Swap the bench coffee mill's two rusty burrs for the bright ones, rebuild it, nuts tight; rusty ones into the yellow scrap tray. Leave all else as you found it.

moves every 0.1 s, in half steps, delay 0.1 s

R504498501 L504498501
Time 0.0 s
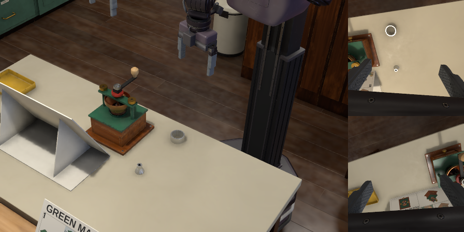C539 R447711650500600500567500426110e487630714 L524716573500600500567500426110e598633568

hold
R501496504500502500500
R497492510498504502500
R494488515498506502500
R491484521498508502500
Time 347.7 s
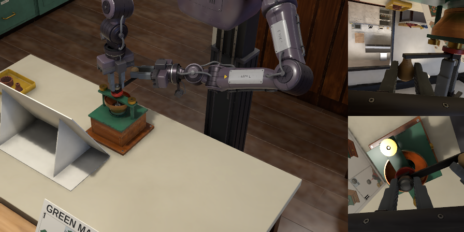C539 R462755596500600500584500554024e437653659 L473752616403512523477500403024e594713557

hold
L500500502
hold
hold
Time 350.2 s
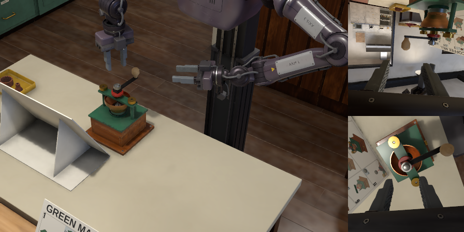C539 R462734596500600500585500553042e440642664 L511747607403513522478500403052e629690562

hold
hold
hold
hold
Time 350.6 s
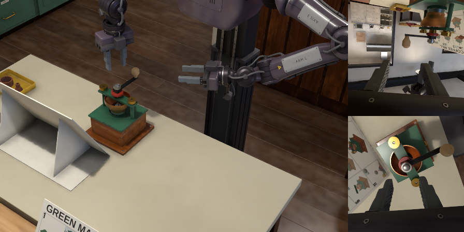C539 R462734596500600500585500553042e440642664 L514746607403512523477500403052e632687564

hold
hold
hold
hold
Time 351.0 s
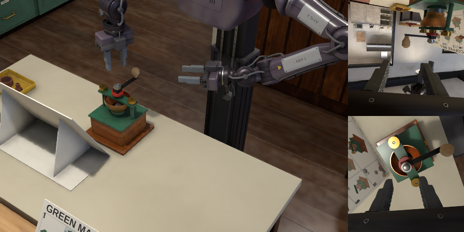C539 R462734596500600500585500553042e440642664 L514746607403512523477500403052e632687564

hold
hold
hold
hold
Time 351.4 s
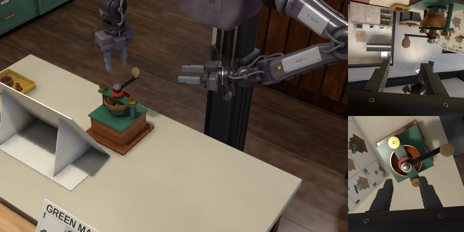C539 R462734596500600500585500553042e440642664 L514746606403512522477500403052e632687564

done
